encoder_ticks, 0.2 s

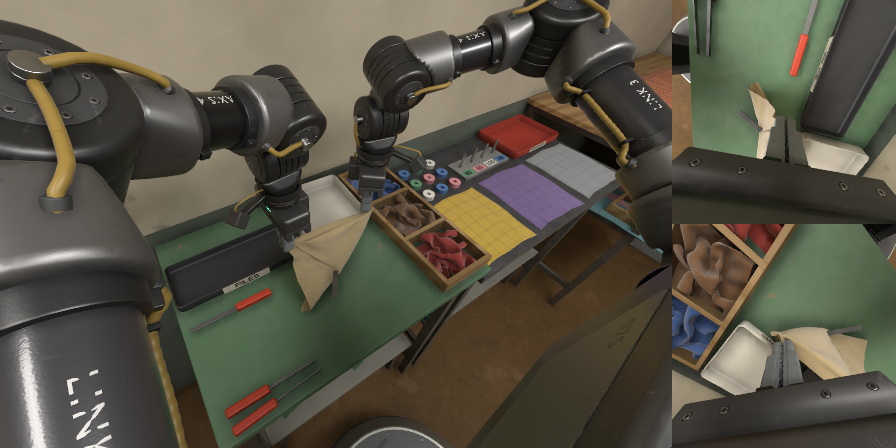R joints 111 23 -113 101 -72 16 118, 531 -185 155, 0 0 -100, -75 66 0, 2. L joints 112 -2 -115 85 -66 24 85, 535 14 155, 0 0 -100, 100 -3 0, 2. Torso joints 753. Base. Camera 198 175 615, 52 -43 -74, -60 -80 5
3314,2313,760,3200,1231,2234,3392,2,3321,2029,740,3015,1293,2319,3018,2,753,0,0,2048

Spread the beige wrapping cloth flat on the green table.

3313,2314,755,3182,1230,2235,3376,1,3318,2017,733,2984,1295,2327,2998,3,754,0,0,2048
